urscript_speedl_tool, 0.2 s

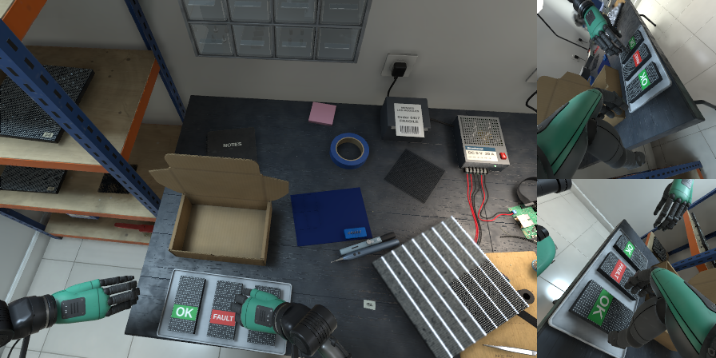R -57 797 60, 3 98 20, -99 0 14, 75, tips 15 2 124, 21 92 125, 4 91 125, -12 92 122, -28 94 108. L -388 763 92, 2 93 35, -100 5 -7, 75, tips 15 -2 124, 21 -92 125, 4 -92 125, -13 -92 122, -27 -94 108. Base. Camera 862, -5 89 45, 100 5 0

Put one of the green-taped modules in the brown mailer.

speedl(in_tool([0.000, 0.000, 0.000, 0.00, 0.00, 0.00]), a=5) # right
rq_move(57) # right
set_thumb([0.000, 0.000, 0.000]) # right
set_index([0.000, 0.000, 0.000]) # right
set_middle([0.000, 0.000, 0.000]) # right
set_ring([0.000, 0.000, 0.000]) # right
set_little([0.000, 0.000, 0.000]) # right
speedl(in_tool([0.040, -0.145, -0.035, 0.34, -0.07, 0.16]), a=5) # left
rq_move(57) # left
set_thumb([0.000, 0.000, 0.000]) # left
set_index([0.000, 0.000, 0.000]) # left
set_middle([0.000, 0.000, 0.000]) # left
set_ring([0.000, 0.000, 0.000]) # left
set_little([0.000, 0.000, 0.000]) # left
set_base([0.000, 0.000, 0.00])
